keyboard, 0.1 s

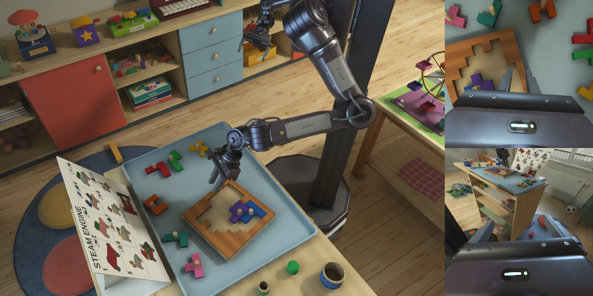R 94 909 1423, -39 30 -87, -92 -23 33, 110. L -72 947 697, -43 88 -19, -40 0 92, 28. Base. Camera 1036, -4 74 67, 100 5 0

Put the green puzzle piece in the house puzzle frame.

L> a16 w16 e4
